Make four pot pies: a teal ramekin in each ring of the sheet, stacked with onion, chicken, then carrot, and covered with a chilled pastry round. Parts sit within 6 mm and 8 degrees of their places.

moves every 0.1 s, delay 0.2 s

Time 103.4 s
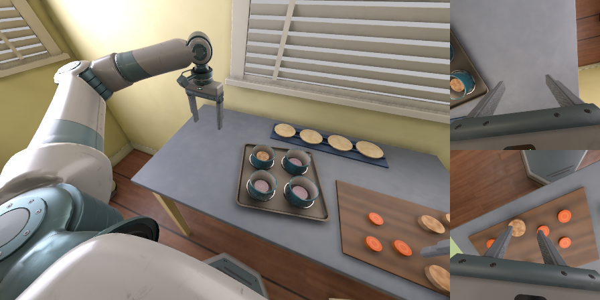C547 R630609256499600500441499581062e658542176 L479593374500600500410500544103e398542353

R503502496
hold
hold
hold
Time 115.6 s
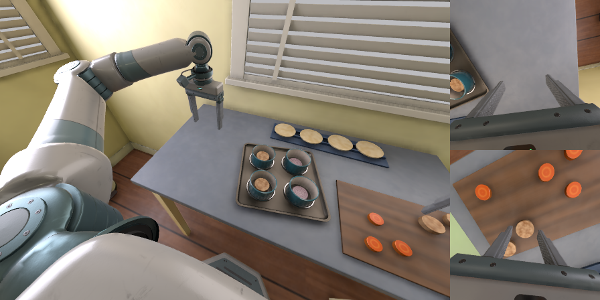C547 R654610285500600500441500581063e661533201 L479592374500600500410500544103e398542353

R500513499
R500516499
R500514499
R499509500
R499505499e500498503
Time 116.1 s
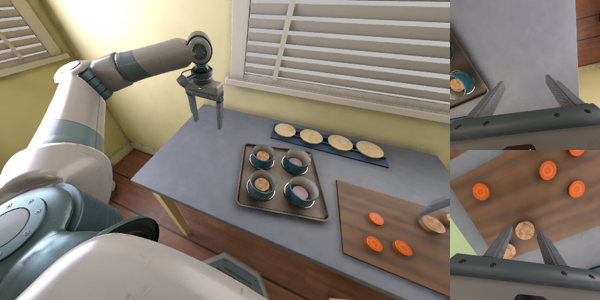C547 R654615285500600500441500581063e661535201 L479592374500600500410500544103e398542353

R499502499
hold
hold
hold
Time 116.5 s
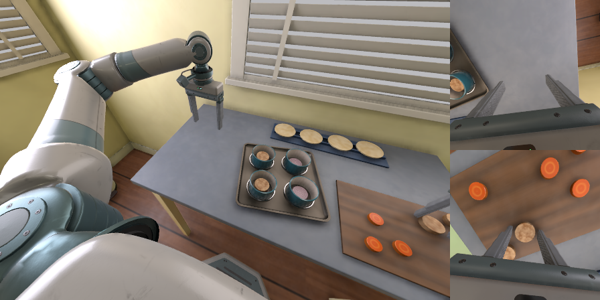C547 R654617285500600500441500581063e661535202 L479593374500600500410500544103e398542353

R499499500500500500484
hold
hold
hold
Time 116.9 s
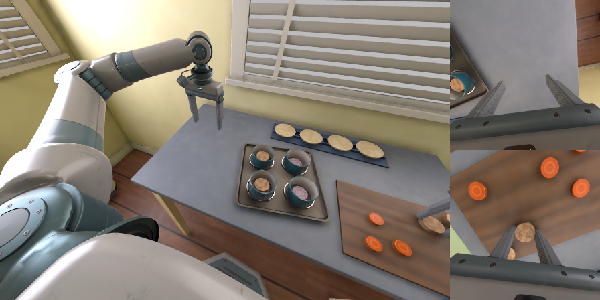C547 R654617286500600500441500581049e661534202 L479593374500600500410500544103e398542353

R500493499
R500483499
R498469500
R493456503
R483452510
